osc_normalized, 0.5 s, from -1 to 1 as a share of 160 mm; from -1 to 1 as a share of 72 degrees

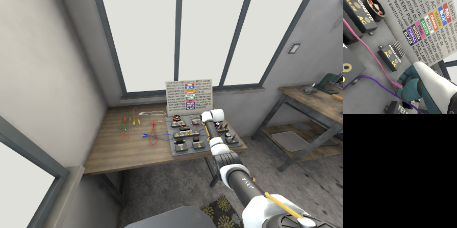R 618 -458 35, 0 -32 -95, 100 3 -1, 0, tips 16 36 124, 16 59 125, 7 45 62, -10 43 56, -22 42 51. Base. Camera 77 -10 666, 74 -20 -64, -25 -97 1

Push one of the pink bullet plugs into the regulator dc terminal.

[-0.003, -0.004, -0.027, 0.000, 0.000, 0.000, 1.00, -0.006, 0.018, -0.007, 0.005, -0.019, -0.007, 0.000, 0.000, 0.000, 0.000, 0.000, 0.000, 0.000, 0.000, 0.000, 0.000, 0.000, 0.000]
